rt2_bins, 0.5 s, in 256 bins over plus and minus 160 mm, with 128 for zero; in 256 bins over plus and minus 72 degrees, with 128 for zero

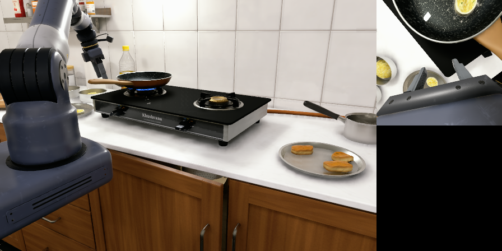R 569 443 1037, 23 -9 -97, -36 -93 0, 67. Base. Camera -238 -602 1242, 76 56 -33, 59 -81 -1

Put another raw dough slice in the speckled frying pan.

0 84 197 66 125 121 148 99 128 128 128
